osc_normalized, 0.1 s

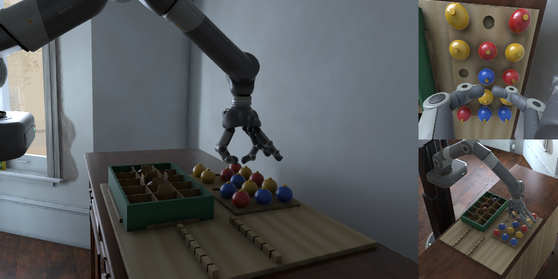R 728 -19 1051, 4 0 -100, 100 1 4, 13, tips 0 -19 158, 30 124 157, 0 17 160, -30 124 157. Base. Camera 261 -821 1277, 40 90 -17, 91 -40 5

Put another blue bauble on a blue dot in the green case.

[0.001, 0.000, -0.025, 0.000, 0.000, 0.000, 0.83, 0.000, 0.000, 0.000, 0.000, 0.000, 0.000, 0.000, 0.000, 0.000, 0.000, 0.000, 0.000, 0.000, 0.000, 0.000]
